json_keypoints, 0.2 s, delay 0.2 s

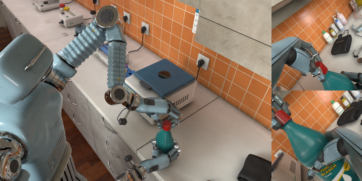R 503 146 129, -17 98 -11, 98 17 1, 69, tips 16 49 128, 24 133 128, 6 134 127, -12 137 122, -27 151 107. L 512 137 261, 20 3 -98, -96 -18 -20, 33, tips 17 -64 129, 25 -114 128, 6 -113 128, -11 -106 122, -27 -109 106. Camera 470 -483 972, -10 75 -66, 99 14 0
{"right": {"points": [523.5, 28.0, 141.8, 459.0, 137.8, 128.6, 546.4, 153.3, 129.3], "thumb": [15.9, 48.7, 128.3], "index": [24.5, 133.3, 127.7], "middle": [6.3, 134.5, 127.3], "ring": [-11.5, 136.8, 122.3], "little": [-27.3, 150.9, 106.8]}, "left": {"points": [487.5, 133.5, 378.4, 486.5, 132.1, 255.6, 537.3, 141.5, 266.4], "thumb": [17.0, -64.2, 128.8], "index": [24.9, -114.0, 127.7], "middle": [6.0, -112.9, 127.5], "ring": [-11.1, -106.1, 122.4], "little": [-27.4, -108.9, 106.0]}}

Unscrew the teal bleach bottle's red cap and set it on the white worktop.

{"right": {"points": [523.6, 27.8, 141.2, 466.4, 138.8, 128.6, 539.0, 151.8, 128.8], "thumb": [16.4, 65.5, 127.7], "index": [23.6, 116.6, 127.6], "middle": [6.3, 124.6, 126.4], "ring": [-11.5, 131.8, 122.5], "little": [-27.1, 149.8, 107.7]}, "left": {"points": [494.2, 114.2, 379.3, 496.8, 116.4, 257.4, 527.7, 146.7, 266.6], "thumb": [17.2, -69.6, 128.8], "index": [24.9, -111.9, 127.7], "middle": [6.1, -112.2, 127.6], "ring": [-11.1, -107.0, 122.4], "little": [-27.4, -109.9, 106.0]}}
